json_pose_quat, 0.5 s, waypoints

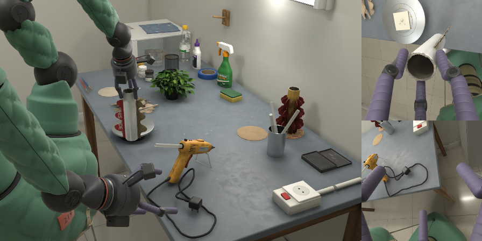R 436 -38 1000, 45 75 -48, 86 -51 1, 102. L 106 464 1002, -9 34 -93, 95 -24 -18, 46. Camera 736 -713 1574, -31 83 -46, 94 35 0
{"right": {"position": [0.436, -0.038, 1.000], "rotation": [0.246, -0.748, -0.427, -0.444], "gripper": 0.102}, "left": {"position": [0.106, 0.464, 1.002], "rotation": [0.166, -0.784, -0.594, -0.071], "gripper": 0.046}}

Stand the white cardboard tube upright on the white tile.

{"right": {"position": [0.436, -0.039, 1.000]}, "left": {"position": [0.060, 0.553, 1.003], "rotation": [0.167, -0.784, -0.594, -0.071], "gripper": 0.041}}
